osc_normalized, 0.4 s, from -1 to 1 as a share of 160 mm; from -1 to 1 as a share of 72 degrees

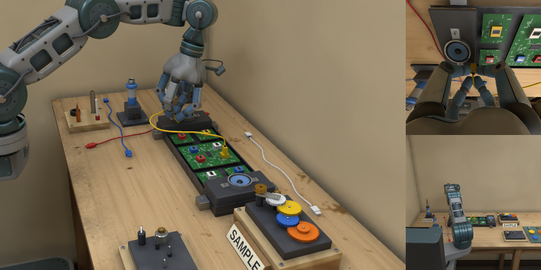R 542 -45 862, -29 -1 -96, -64 -74 21, 12, tips 0 -20 157, 21 0 157, 0 11 153, -12 0 153. Base. Camera 236 -1133 1359, 30 84 -45, 94 -33 3

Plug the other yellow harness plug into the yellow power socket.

[0.210, -0.109, 0.004, -0.003, 0.113, 0.002, 1.00, 0.000, 0.002, -0.002, 0.001, 0.000, 0.002, 0.000, 0.000, -0.006, 0.005, 0.000, 0.000, 0.000, 0.000, 0.000]
